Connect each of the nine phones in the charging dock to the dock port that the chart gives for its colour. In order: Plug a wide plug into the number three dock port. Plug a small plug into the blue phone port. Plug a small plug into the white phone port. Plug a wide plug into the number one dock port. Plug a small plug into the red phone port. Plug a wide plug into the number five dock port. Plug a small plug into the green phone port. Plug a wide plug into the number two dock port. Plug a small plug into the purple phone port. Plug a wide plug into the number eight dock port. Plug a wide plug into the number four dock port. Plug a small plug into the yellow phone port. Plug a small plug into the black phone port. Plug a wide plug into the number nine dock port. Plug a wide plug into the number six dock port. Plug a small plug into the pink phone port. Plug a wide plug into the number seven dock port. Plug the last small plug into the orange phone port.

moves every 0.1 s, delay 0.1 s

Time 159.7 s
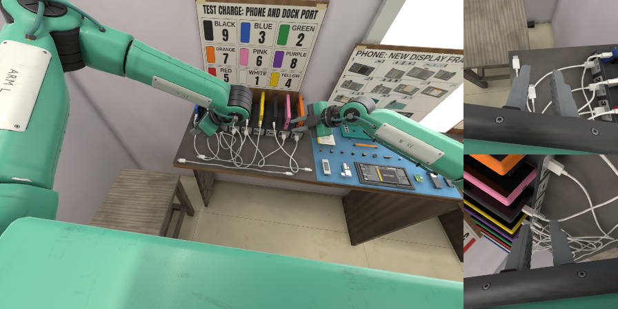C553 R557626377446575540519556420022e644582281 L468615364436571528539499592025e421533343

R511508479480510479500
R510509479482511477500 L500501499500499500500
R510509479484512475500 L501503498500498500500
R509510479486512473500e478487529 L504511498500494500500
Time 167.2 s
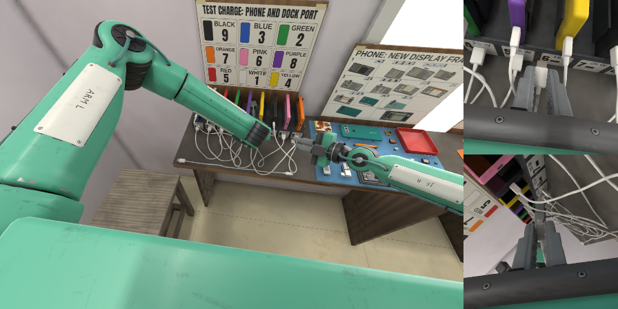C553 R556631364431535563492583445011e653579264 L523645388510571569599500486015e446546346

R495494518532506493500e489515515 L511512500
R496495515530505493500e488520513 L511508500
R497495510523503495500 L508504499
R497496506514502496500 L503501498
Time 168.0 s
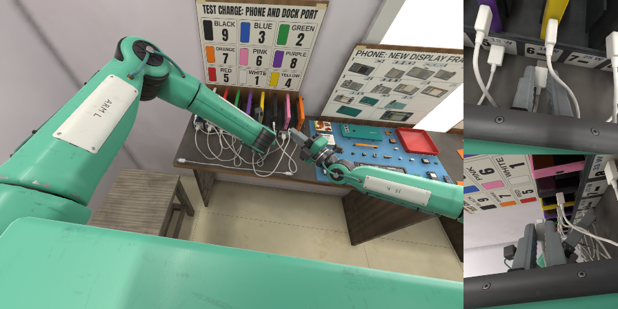C553 R554628373440500580500600499011e648586272 L529651388510571570599500486015e452552346

L499500501500501500500
L498501501
L498501502
L499500504
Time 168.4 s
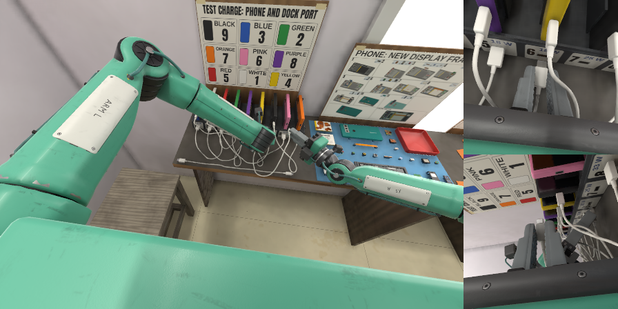C553 R554628373440501580500600499011e648586272 L529651389510571569599500485015e451552346

L500499505
L500499505
L500498505
L500499505
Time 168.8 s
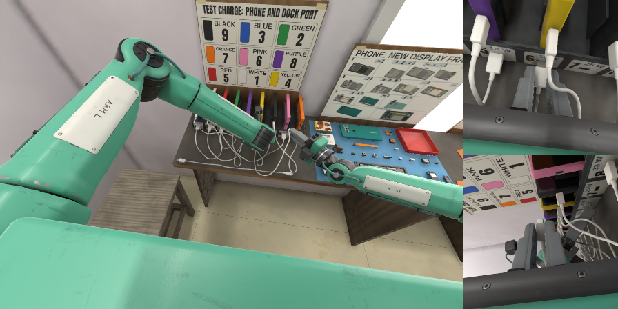C553 R554628373440501580500600499011e648586272 L529651391510571569599500485015e452552346

L499499507500500500500e505500500
Re499500502 L499499508
L499499510
L499498511
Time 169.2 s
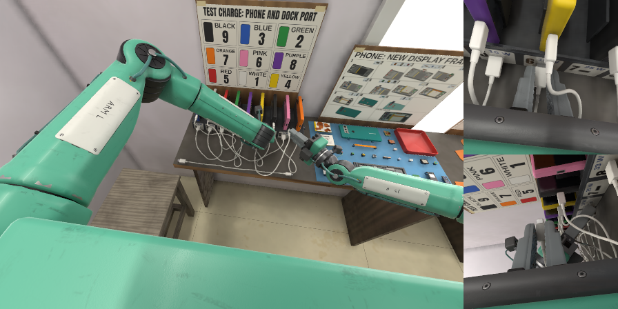C553 R554628373440501580500600499011e648585273 L529651393510572568599500485015e452552346

L499498513
L498498515
L498498515
L498498516
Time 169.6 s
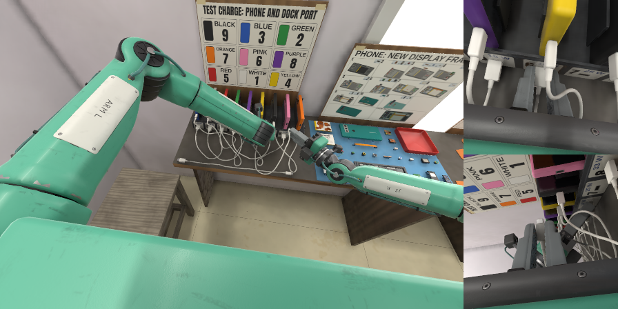C553 R554628374440500580500600499011e648586273 L529651394510573567599500485015e452552347

L497498519
L497497521
L499500500500500500500
L499500499
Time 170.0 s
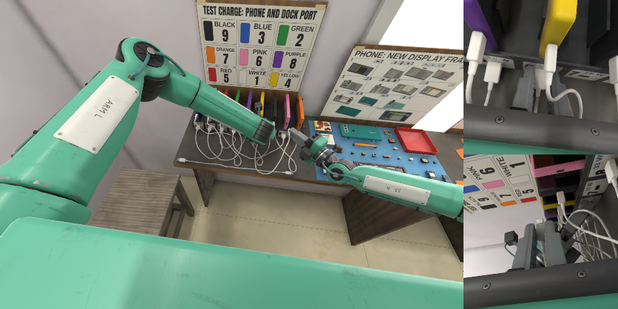C553 R554628374440500580500600499011e648586273 L529651395510574566599500485015e452552347

L499500499501500500500
hold
hold
L499500500
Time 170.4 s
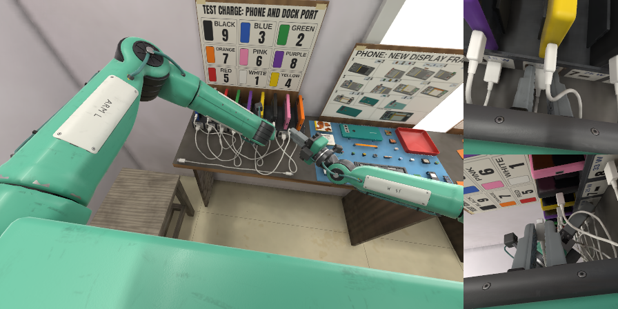C553 R554628373440501580500600499011e648585272 L529651394510574567599500485015e452552346

L499500500500500500510
hold
hold
hold
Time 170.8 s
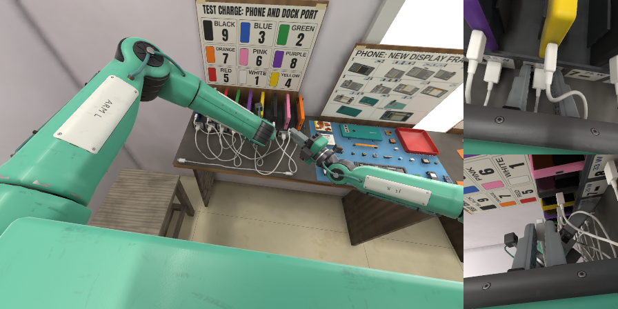C553 R554628373440501580500600499011e648585272 L529651394510574567599500485025e452552346

R501500502 L499497497
R504502507 L498493493
R505506514 L497484486
R505511520 L495473478
R502513520 L492466472500499500500
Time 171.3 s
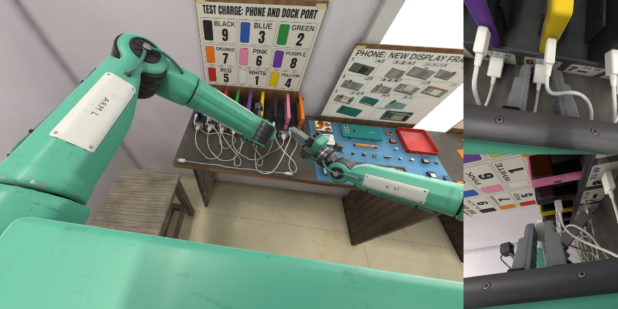C553 R556630376440501580500600499011e647586273 L529648391510574567599500485025e450549346

R499513516 L488461469500497500500
R497509511 L479464471500492500500
R497505506 L466471475500485500500e486478497
R498502502 L453479480500479501500e485483497
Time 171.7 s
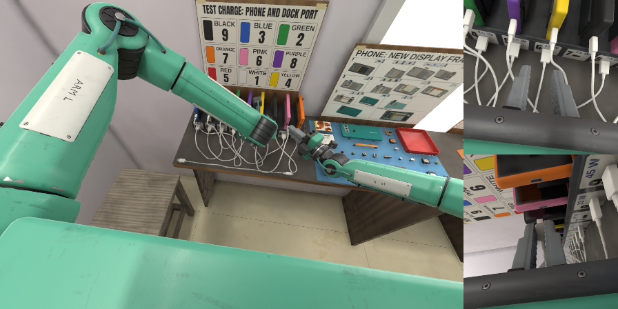C553 R557635384440500580500600499011e643588279 L524633379507574567600500490025e445537345

L446484485501474501500
L442487487501472501500
L440488487501471501500
L439488486501471501500
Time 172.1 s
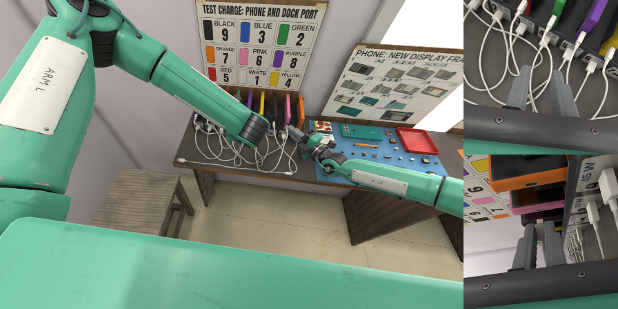C553 R556636385440501580500600499011e642589280 L502625372482573566597500526025e436531344

L440488486500471501500
L440488487500471500500
L440488487501471500500e468494493
L442489487501472501500e468495492
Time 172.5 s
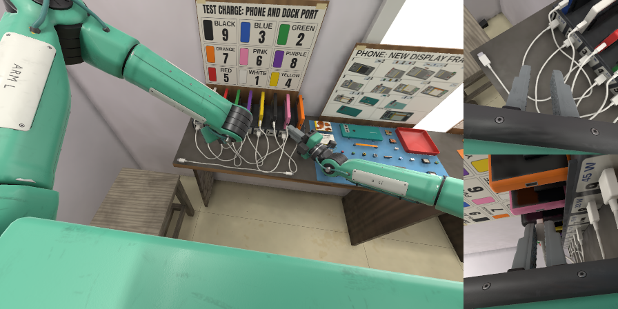C553 R556636385440501580500600499011e642589280 L476620366456572553577500564025e423529342

L445489487501473501500
L453491489500477501500
L466493492500484501500
L481496495500490501500
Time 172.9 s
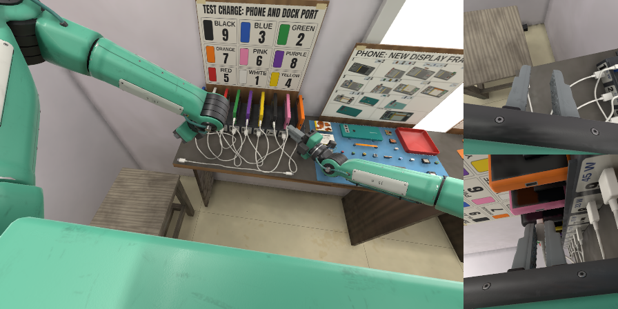C553 R557636385440501580500600499011e643589280 L453616361439572533547500588025e408527338

L492498497
hold
hold
R499499499
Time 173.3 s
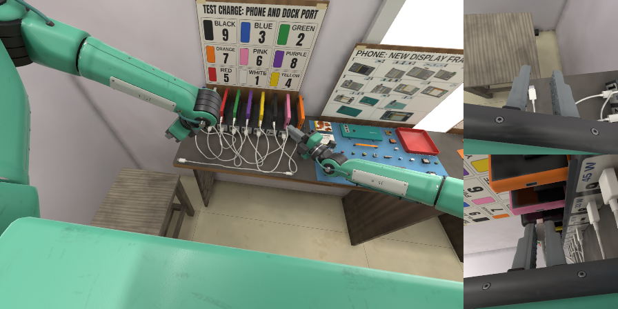C553 R557636385440501580500600499011e642589280 L448615360435571528539500592025e405527337

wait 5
R499499498
hold
hold
hold
R500499500
R500499501501499500500
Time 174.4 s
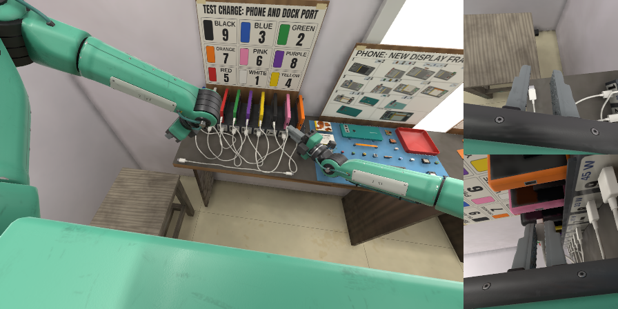C553 R556636385440501580500600499011e643589279 L448615360435571528540500592025e405527337

R500499502
R500500502
R500500502
R500499503
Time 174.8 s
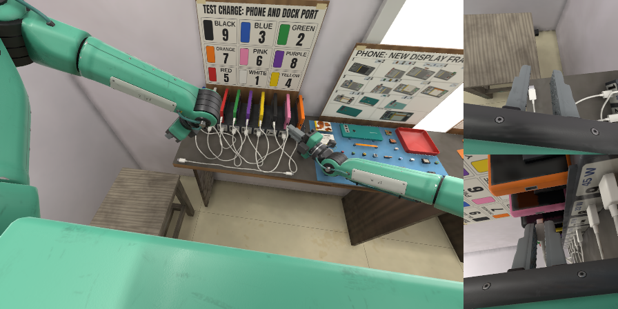C553 R557636386439500580500600500011e642589280 L448615360435571528540500592025e405527337

R500499503
R500499503
R500499503
R500499503
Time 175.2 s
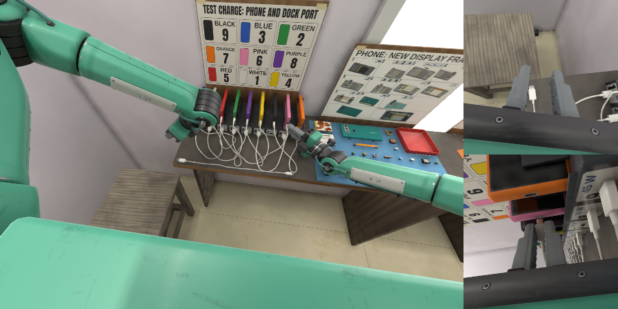C553 R557636387439500580500600500011e641588281 L448615360435571528540500592025e405527337

R500498504
R501498506
R502498508
R503497510
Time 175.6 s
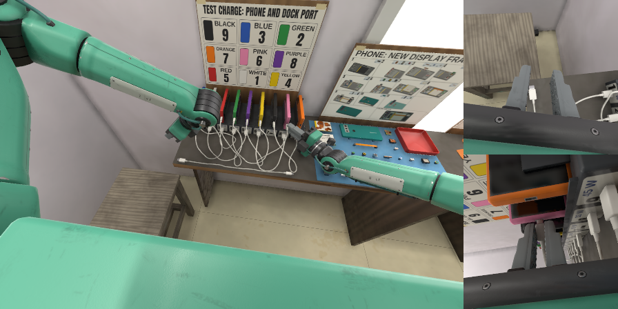C553 R557637388439500579500600500011e641588283 L448615360435571528540500592025e405527337

R503497511
R504497513
R504497513
R505497513
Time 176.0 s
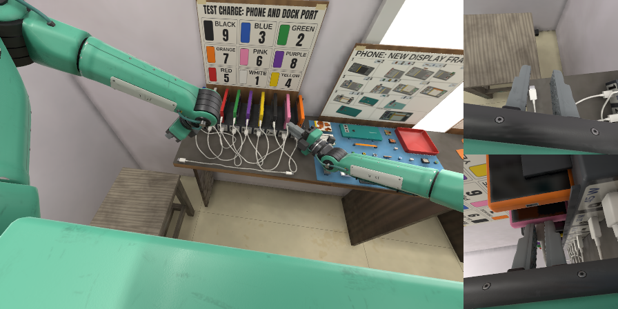C553 R558637390438500578500600500011e641587285 L449615360435571528540500592025e405527337

R506497516
R507496518
R500499500500502500500
hold
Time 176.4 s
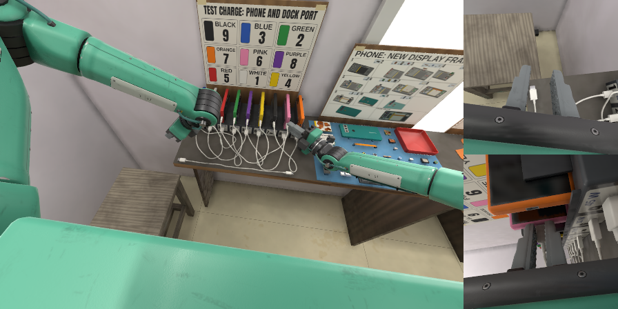C553 R558637392437500577500600500012e640587287 L449615361435571528540500592025e405528338

hold
hold
hold
hold
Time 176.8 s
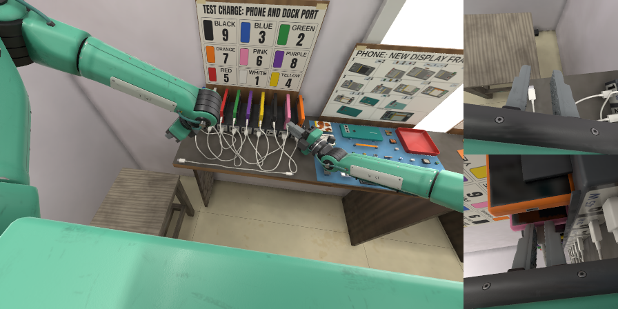C553 R558636390438500578500600500011e640588283 L448615360435571528540500592025e405527337

R500498499500501500511
R500498498
R500498498501501500500
hold
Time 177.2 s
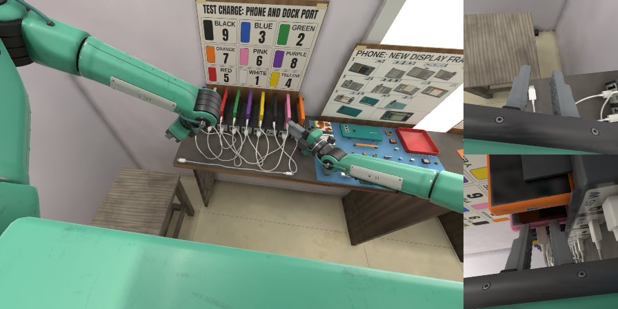C553 R558636390439500579500600500022e641588283 L448615360435571528540500592025e405527337

R501499498
R504499494
R507497488496500498500
R511495483489500496500
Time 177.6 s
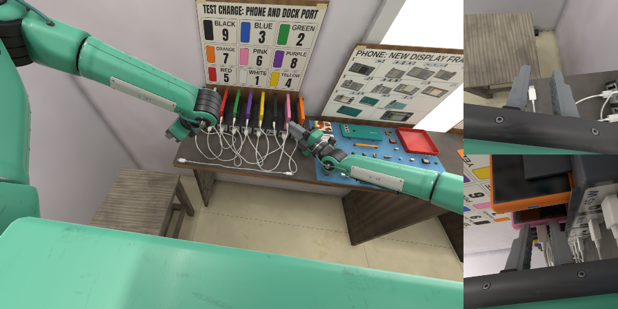C553 R559636389439500579500600500022e641588282 L448615360435571528540500592025e405527336

R512492483484499495500
R508493488484499495500
R504493493485499494500e508481496
R502493494485499494500e505474504
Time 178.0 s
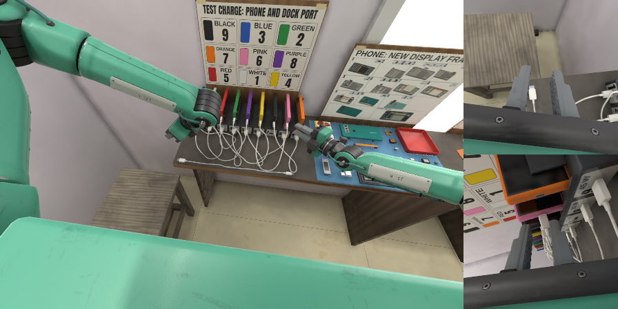C553 R563634383440519577507598481022e648581275 L448615360435571528540500592025e405527337

R501492493485499495500e502459513
R500492492485499495500e497446521
R500492493486500494500
R502492494486500493500
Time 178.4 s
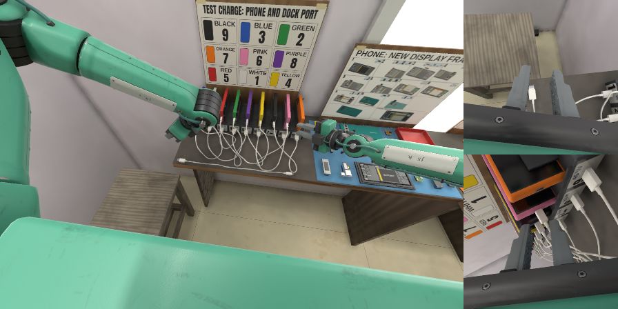C553 R565632380441541569515590459022e649563279 L448615360435571528540500592025e405527337

R503491495486500493500
R504492494487500493500
R504492494487501493500
R502493494488501494500
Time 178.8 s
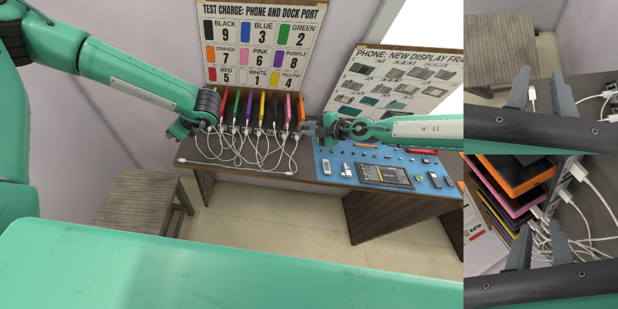C553 R567629378446560559523578442022e643538288 L448615360435571528540500592025e405527337

R499495494490501495500e487479508
R500496494492502495500e496493502
R503495495493503494500e499497500
R503494495492503494500e499497500
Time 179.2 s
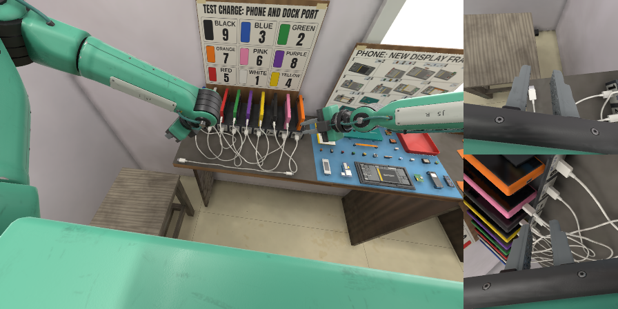C553 R568627375453573550528566430022e637526291 L449615360435571528540500592025e405527336

R500496493491503495500e497497502
R496499488488506491500e486488510
R492502483485510486500e477482517
R488505480485512483500e470484523
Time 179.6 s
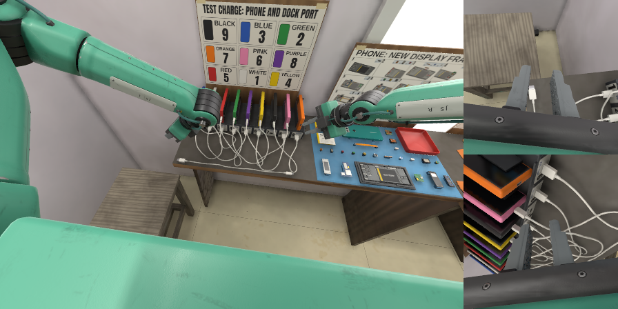C553 R568625372464584541530552420022e634522292 L448615360435571528540500592025e404527337

R486508479486514482500e469492526
R486509479487515480500e468502529 L500501499500499500500
R487510479488515478500e468512531 L500504499500498500500
R487510478489514476500e467521533 L501512499500494500500
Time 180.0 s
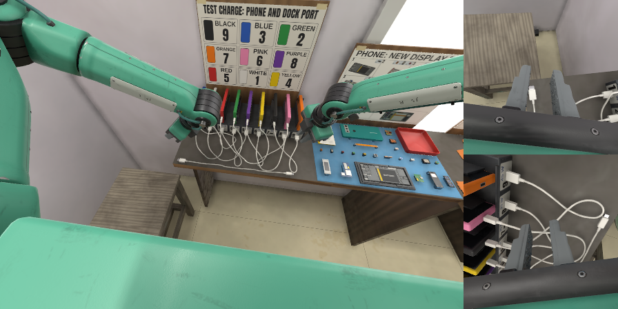C553 R563629364496597526523526406022e622518302 L449615360435571527539500592025e405527337

R487509479490513475500e464528534 L502520499500489500500
R486510479491513475500e462534533 L503528499500486500500
R487510478492512476500e458532530 L503533499500486500500
R487509478494512477500e453524526 L502533498500489500500
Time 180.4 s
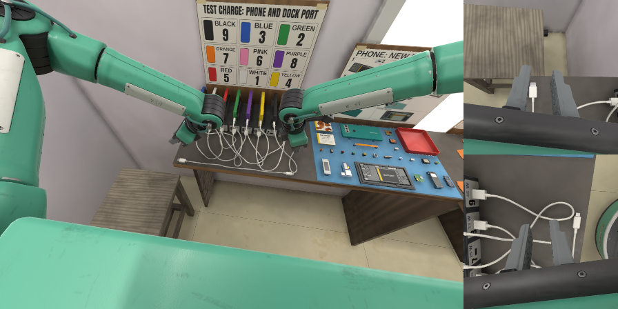C553 R557633355535593508508505400022e607529316 L449624360432571518525500597025e409534340

R487509478497512478500e449518522 L501529498500494500500
R488512480498511481500e452519518 L500527498
R491515484499509485500 L500526499501500499500
R495519490500506491500 L501525499
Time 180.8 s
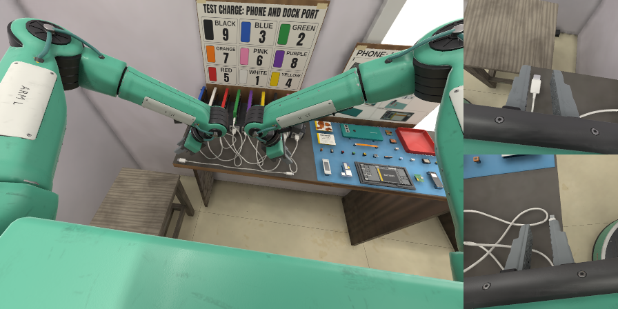C553 R552638346563577494491499400022e587537325 L450637359430571510514501599025e414544342

R498523494500504495500 L501523499500500500500
R500520497 L501517499
R501514498 L501511499
R501506499 L501505499
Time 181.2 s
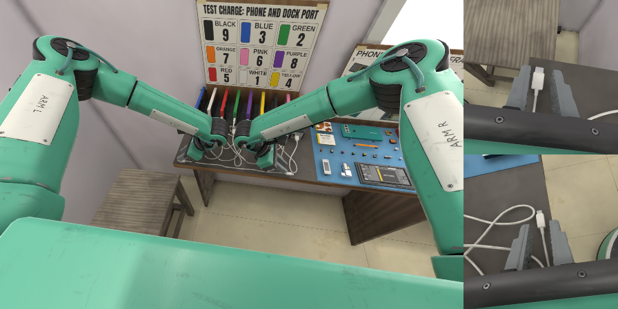C553 R550647344570570489484500401022e578546328 L450648359430571510514500599025e416551343

hold
hold
L500499499
hold
hold
R501499499
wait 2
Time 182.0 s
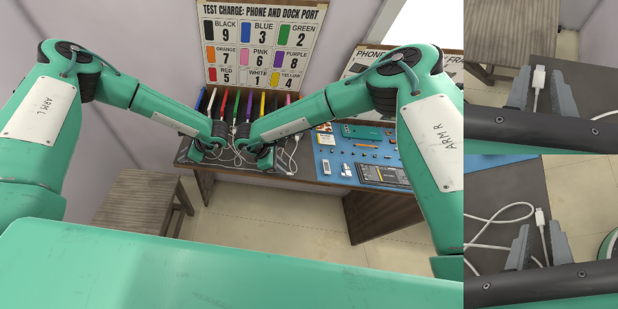C553 R551649344570571489485500401022e578547328 L450649359430571510514500599025e416552344

hold
R502505500 L499504500
R504510501500499500500 L497510500
R507511500e508513499 L497512499
R510509500500499501500e515516498 L498510499
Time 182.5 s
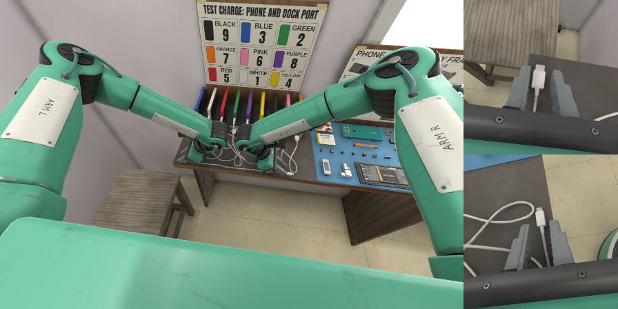C553 R551651344570571490485500401022e578549328 L449652360430571510514500599025e416553344

R514505498e518511497 L500507499
R515502497 L501503499
R510503497
R504503499 L500500499
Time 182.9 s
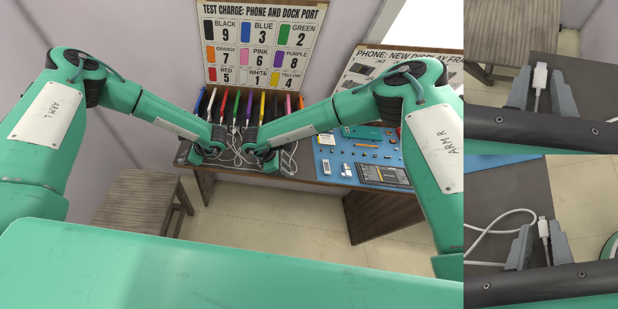C553 R556654344569571490486500401022e585553327 L448655359430571510514500599025e417556344

R500502500
hold
R500500499
hold
hold
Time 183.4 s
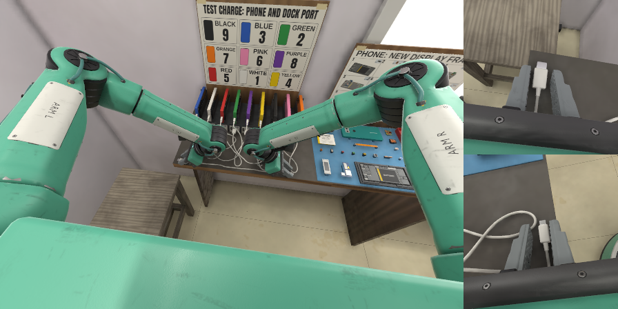C553 R558655344570571490486500401022e585553327 L449655360430571510514500599025e417556344

R500500499500500500478 L500500499500499500475
hold
hold
hold
R500498499 L500498499
